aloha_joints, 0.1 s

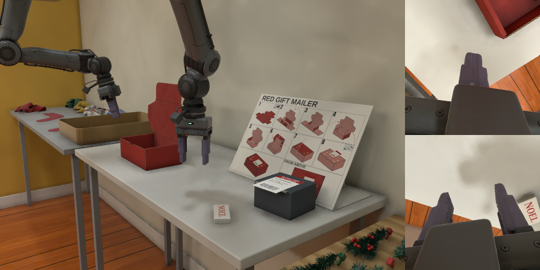R joints 39 65 -93 94 -40 -22 74, 293 -403 108, 0 0 -100, 57 -82 0, 58. L joints -23 14 -5 112 -52 -65 18, 296 177 162, 19 -19 -96, -71 -71 0, 0. Torso joints 753. Base. Camera -269 -1239 392, 57 80 -21, 82 -58 0
[-0.399, 0.246, -0.083, 1.952, -0.910, -1.126, 0.317, 0.00, 0.686, 1.134, -1.622, 1.636, -0.698, -0.380, 1.294, 0.62, 0.753, 0.000, 0.000, 0.000]

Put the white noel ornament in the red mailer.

[-0.398, 0.246, -0.084, 1.952, -0.909, -1.127, 0.317, 0.00, 0.672, 1.197, -1.634, 1.579, -0.645, -0.293, 1.115, 0.65, 0.753, 0.000, 0.000, 0.000]
